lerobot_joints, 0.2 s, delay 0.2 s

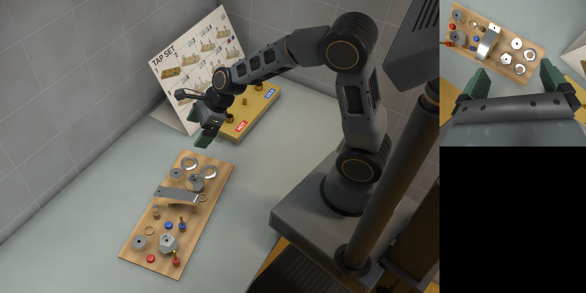R joints -16 13 120 42 30 105, 468 186 1063, 26 42 -87, 85 -53 -1, 94. Torso joints 573. Base. Camera -149 724 1938, 46 -47 -76, -71 -70 0
{"j1.pos": -16.4, "j2.pos": 13.3, "j3.pos": 120.4, "j4.pos": 41.9, "j5.pos": 30.2, "j6.pos": 104.6, "grip.pos": 100, "t1.pos": 572.7, "forward.pos": 0.0, "left.pos": 0.0, "turn_left.pos": 0.0}

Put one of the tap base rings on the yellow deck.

{"j1.pos": -17.5, "j2.pos": 13.6, "j3.pos": 120.2, "j4.pos": 41.2, "j5.pos": 29.1, "j6.pos": 106.0, "grip.pos": 100, "t1.pos": 572.7, "forward.pos": 0.0, "left.pos": 0.0, "turn_left.pos": 0.0}
